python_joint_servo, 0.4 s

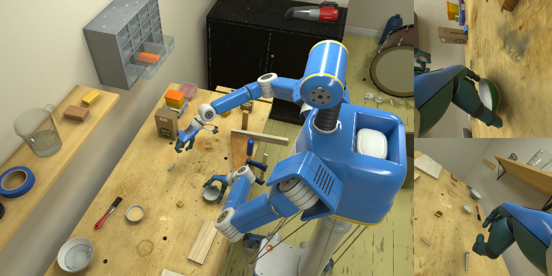R joints 45 47 -58 86 87 -28 -28, 624 -76 176, 17 26 -95, 52 79 31, 10, tips 18 29 106, 18 65 108, 6 43 74. L joints 38 19 -89 93 -14 -86 51, 453 12 26, 36 54 -76, -83 56 1, 68, tips 15 9 124, 15 -103 124, 7 -44 74. Torso joints 817. Base. Camera 147 856 1436, 24 -62 -75, -94 -33 -2
right.servo_j([0.782, 0.824, -1.004, 1.508, 1.521, -0.488, -0.493])
right.gripper.move(0.010)
right.move_thumb(0.018, 0.029, 0.106)
right.move_index(0.018, 0.065, 0.108)
right.move_middle(0.006, 0.043, 0.074)
left.servo_j([0.659, 0.327, -1.546, 1.622, -0.253, -1.499, 0.884])
left.gripper.move(0.068)
left.move_thumb(0.015, 0.009, 0.124)
left.move_index(0.015, -0.103, 0.124)
left.move_middle(0.007, -0.044, 0.074)
torso.move(0.817)
base.move(0.000, 0.000, 0.000)

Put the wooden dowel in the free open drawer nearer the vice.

right.move_thumb(0.017, 0.030, 0.106)
right.move_index(0.017, 0.065, 0.107)
left.servo_j([0.686, 0.353, -1.496, 1.768, -0.215, -1.601, 0.814])
left.move_thumb(0.015, 0.010, 0.124)
